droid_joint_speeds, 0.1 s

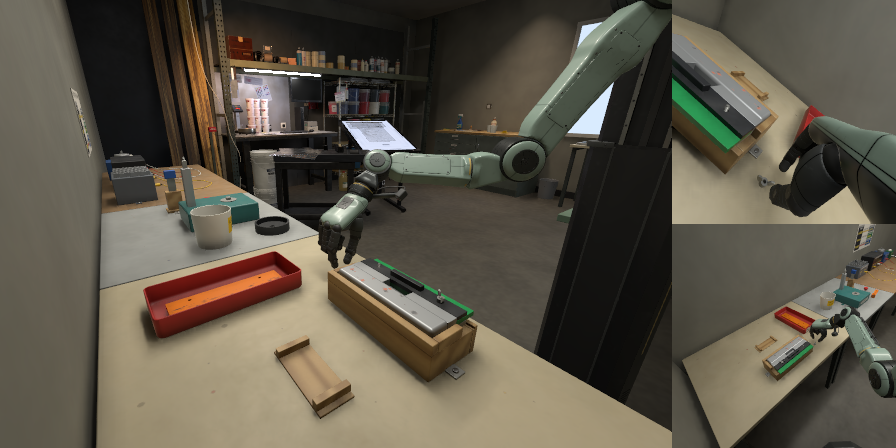R joints 31 24 68 35 -66 -56, 678 -212 43, 10 4 -99, 94 32 10, 11, tips 19 35 149, 21 77 150, 8 53 89, -13 48 80. Torso joints 744. Base. Camera 973 426 395, -38 -86 -34, -91 40 0

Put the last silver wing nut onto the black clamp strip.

[0.00, 0.04, -0.17, 0.03, 0.11, -0.08, 0.90, 0.000, 0.000, 0.000, 0.000, 0.000, 0.000, 0.000, 0.000, 0.000, 0.000, 0.000, 0.000, 0.000, 0.000, 0.000, 0.00]
